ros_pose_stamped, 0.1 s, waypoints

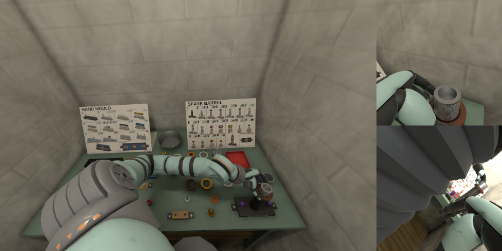R 154 -175 13, 24 27 -93, 51 78 36, 81, tips 13 -10 103, 18 89 104, 3 90 105. L 419 40 145, 1 -70 -71, -100 -1 -1, 34, tips 13 -7 104, 13 -70 105, 6 -37 52. Base. Head 45 36. Camera 90 62 639, 53 57 -63, 70 -71 -5
right_pose: {position: {x: 0.1544, y: -0.1752, z: 0.0126}, orientation: {x: 0.285, y: 0.941, z: 0.168, w: 0.077}}
right_gripper: {position: 0.0806}
right_thumb: {thumb_x: 0.0127, thumb_y: -0.0104, thumb_z: 0.1033}
right_index: {index_x: 0.0178, index_y: 0.0890, index_z: 0.1043}
right_middle: {middle_x: 0.0034, middle_y: 0.0896, middle_z: 0.1053}
left_pose: {position: {x: 0.4191, y: 0.0398, z: 0.1451}, orientation: {x: 0.655, y: -0.653, z: 0.274, w: 0.264}}
left_gripper: {position: 0.0340}
left_thumb: {thumb_x: 0.0135, thumb_y: -0.0070, thumb_z: 0.1043}
left_index: {index_x: 0.0128, index_y: -0.0698, index_z: 0.1053}
left_middle: {middle_x: 0.0056, middle_y: -0.0374, middle_z: 0.0524}
base: {forward: 0.0000, left: 0.0000, turn_left: 0.000}
head: {pan: 0.784, tilt: 0.628}

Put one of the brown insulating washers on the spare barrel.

right_pose: {position: {x: 0.1548, y: -0.1755, z: 0.0125}, orientation: {x: 0.283, y: 0.941, z: 0.171, w: 0.073}}
right_thumb: {thumb_x: 0.0126, thumb_y: -0.0103, thumb_z: 0.1033}
left_pose: {position: {x: 0.4189, y: 0.0394, z: 0.1279}, orientation: {x: 0.657, y: -0.650, z: 0.269, w: 0.270}}
left_gripper: {position: 0.0190}
left_thumb: {thumb_x: 0.0141, thumb_y: -0.0263, thumb_z: 0.1017}
left_index: {index_x: 0.0143, index_y: -0.0511, index_z: 0.1025}
left_middle: {middle_x: 0.0056, middle_y: -0.0375, middle_z: 0.0533}
head: {pan: 0.766, tilt: 0.628}
